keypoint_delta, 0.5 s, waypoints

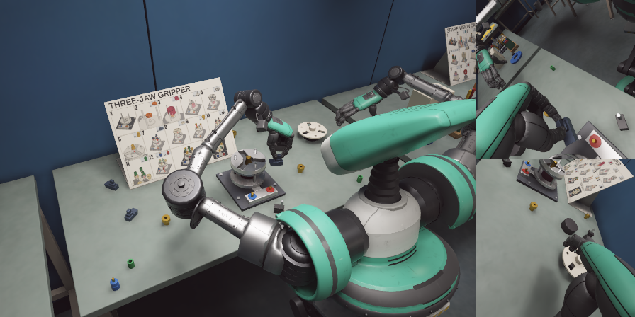R 479 727 1138, 0 100 0, -99 0 -10, 96, tips 15 -35 109, 21 128 109, 4 128 110, -13 129 106, -30 124 85. L 142 672 875, 0 100 -1, -98 0 -18, 1, tips 15 -35 124, 16 -58 125, 7 -45 63, -10 -42 56, -22 -42 51. Base. Camera 840, 1 62 78, 100 -2 0

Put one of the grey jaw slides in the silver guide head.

R500501499496500500505500501t500500500i500500500m500501499r500500500l500500500 L462483527511501492492501509t502482494i503517494m500500500r500500500l501501501 B500500500
